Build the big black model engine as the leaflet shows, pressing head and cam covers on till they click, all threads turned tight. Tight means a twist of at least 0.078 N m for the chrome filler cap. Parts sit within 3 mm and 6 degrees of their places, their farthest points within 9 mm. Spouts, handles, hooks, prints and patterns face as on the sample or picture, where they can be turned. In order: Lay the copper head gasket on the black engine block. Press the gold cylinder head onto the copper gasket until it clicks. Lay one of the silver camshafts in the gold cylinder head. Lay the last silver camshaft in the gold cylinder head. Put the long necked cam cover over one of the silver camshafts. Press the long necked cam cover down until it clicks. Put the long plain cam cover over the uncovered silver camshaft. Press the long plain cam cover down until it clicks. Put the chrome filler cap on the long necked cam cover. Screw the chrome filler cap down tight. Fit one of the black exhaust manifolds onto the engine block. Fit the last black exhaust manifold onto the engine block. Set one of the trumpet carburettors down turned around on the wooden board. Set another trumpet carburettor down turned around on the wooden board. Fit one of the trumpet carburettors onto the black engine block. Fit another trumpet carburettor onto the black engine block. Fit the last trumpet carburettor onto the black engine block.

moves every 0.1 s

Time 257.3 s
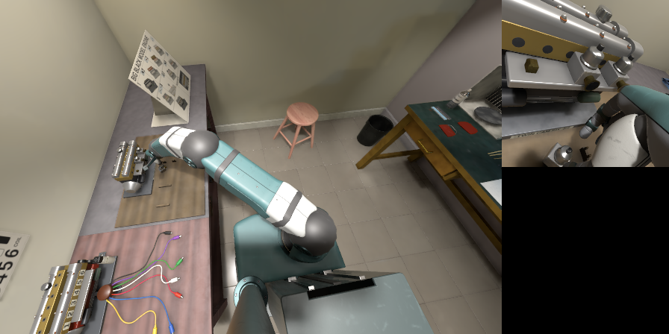C560 R379691365494600493423500564021t515522624i516572625m506544574e468588315 E491560

R498522498501499500500
R499518499
R500513499
R500506499500500500500
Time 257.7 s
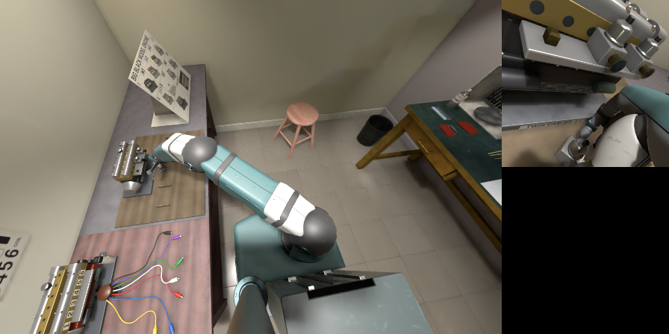C560 R379698365494600493422500563021t515522624i516572625m506544574e467594315 E491560

hold
hold
Rt500505500i500496500
R500500501
Rt500505500
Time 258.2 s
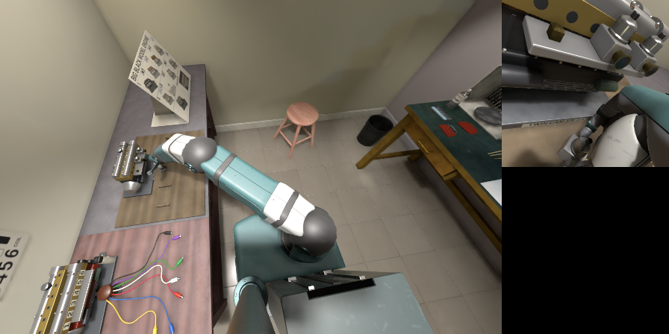C560 R379699365494600493422500563017t515525624i516569625m506544574e467594315 E491560

Rt500504500i500496500
Rt500504500
Ri500496500
Rt500504500i500496500
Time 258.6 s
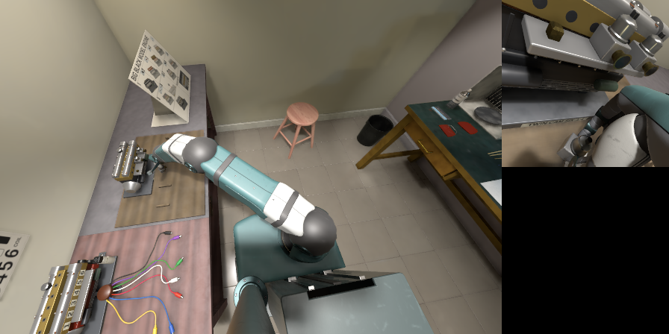C560 R379699365494600493422500563011t516529624i516566626m506544574e467594315 E491560

Rt500501500i500498500
Rt500503499i500497499m500500497
Rt500505499i500495499
Rm500500497
Rm500500497
Rm500500497
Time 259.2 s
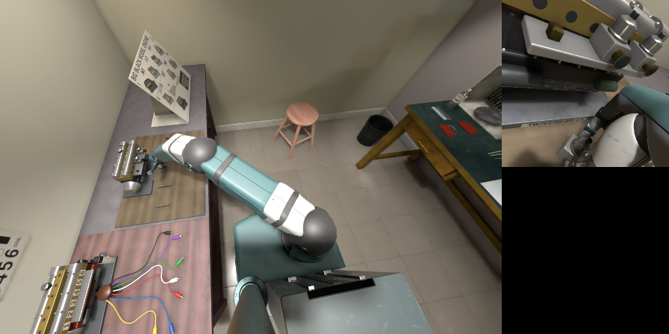C560 R379699365494600493422500563010t515529624i515565626m507544570e467594315 E491560

R500500500499502501500t500504499
R502501501493512507500
R504502502488523513500i500497499
R505502501486527517500
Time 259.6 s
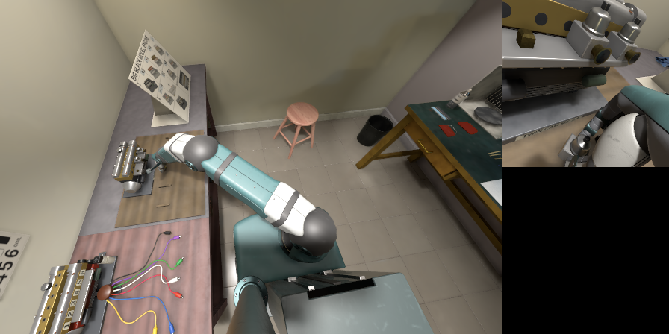C560 R379699365479597485438499578010t515530624i515565626m507544569e467593316 E491560

R505503501486526519500
R505503501488523520500
R505503501490520521500
R505504500492517522500m500500501
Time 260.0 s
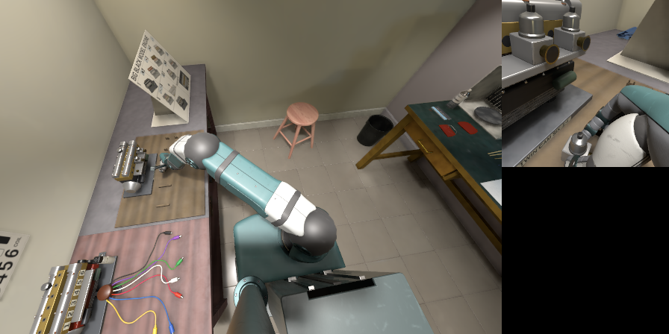C560 R379699365447583481466500594010t515530624i515565625m507544569e468591316 E491560

R504504499493515522500
R504505499494513522500
R504506499495511523500
R503506499496509523500
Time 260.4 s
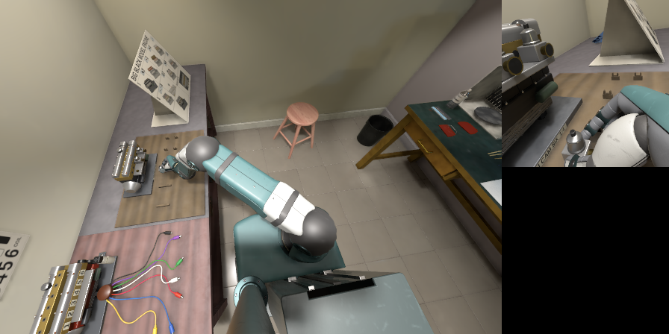C560 R380700365421560487484500599010t515530624i515565625m507544570e467596317 E491560

R503506499497507522500
R502505500498504514500
R501503500499502506500
hold
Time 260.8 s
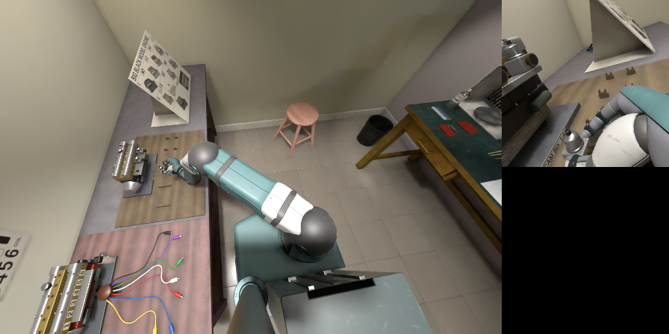C560 R380700365411545490489500599010t516530624i515565625m507544570e467602318 E491560

hold
R500497500
R500492500t499503499i501496499
R499483501
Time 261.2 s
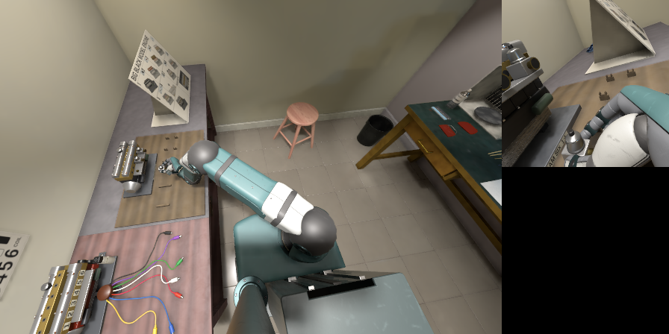C560 R380698365411545490489500599010t515530624i515565625m507544570e467601318 E491560

R499474500
R500461500
R500451500
R500443500
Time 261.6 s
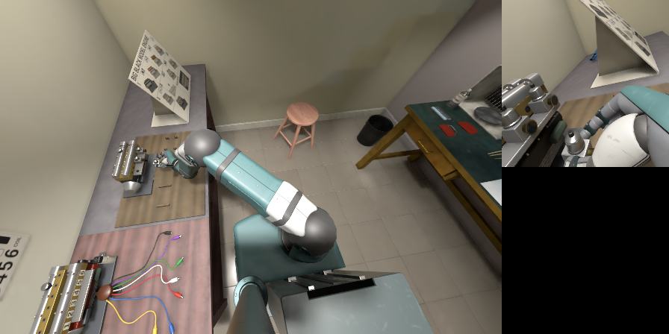C560 R380681365411545490489500599010t515529624i516565625m507544570e469588316 E491560

R499438500
R495438502500499499500
R489441505500499497500
R476457514501498495500
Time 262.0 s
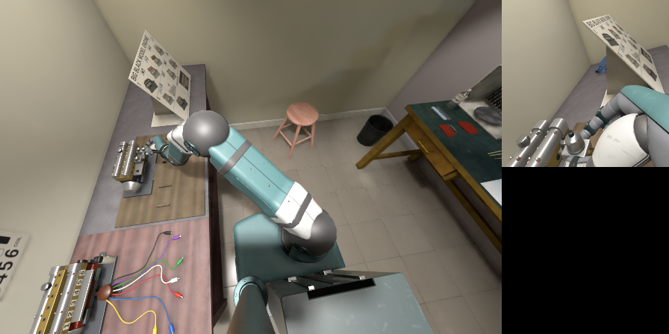C560 R377656367413547490488500599010t515529624i516565625m507544570e475569312 E491560

R464476523501498492500
R464492524501498492500
R473497518501498494500
R487499510
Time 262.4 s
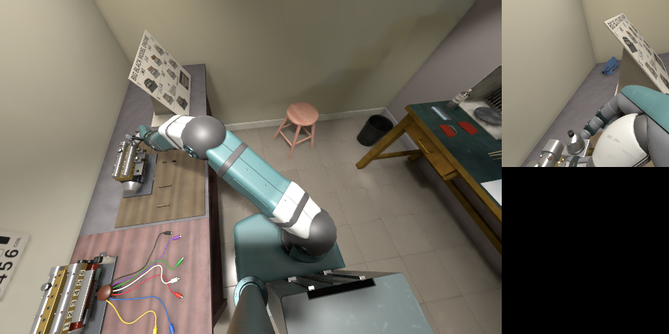C560 R364653374418556488485500599010t515529624i516565625m507544570e474574313 E491560

hold
hold
hold
hold
hold
